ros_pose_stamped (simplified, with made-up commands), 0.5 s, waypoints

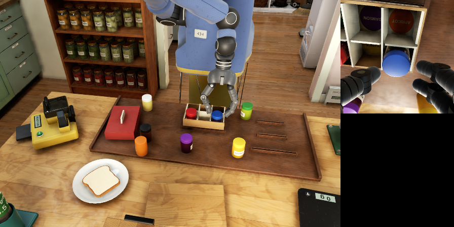R 618 103 968, 28 0 -96, -8 100 -3, 50, tips 0 -37 177, 15 38 179, -15 35 178. Base. Camera 1587 163 1714, -76 -21 -62, -24 97 -3
pose: {position: {x: 0.6184, y: 0.1026, z: 0.9682}, orientation: {x: -0.041, y: 0.989, z: -0.008, w: 0.142}}
gripper: {position: 0.0504}
thumb: {thumb_x: 0.0000, thumb_y: -0.0366, thumb_z: 0.1768}
index: {index_x: 0.0152, index_y: 0.0376, index_z: 0.1788}
middle: {middle_x: -0.0152, middle_y: 0.0351, middle_z: 0.1782}
base: {forward: 0.0000, left: 0.0000, turn_left: 0.000}

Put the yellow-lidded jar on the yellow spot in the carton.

pose: {position: {x: 0.7546, y: 0.1931, z: 0.9786}, orientation: {x: -0.231, y: 0.971, z: 0.016, w: 0.055}}
gripper: {position: 0.0489}
thumb: {thumb_x: 0.0000, thumb_y: -0.0361, thumb_z: 0.1768}
index: {index_x: 0.0152, index_y: 0.0346, index_z: 0.1778}
middle: {middle_x: -0.0152, middle_y: 0.0345, middle_z: 0.1781}
base: {forward: 0.0000, left: 0.0001, turn_left: 0.000}
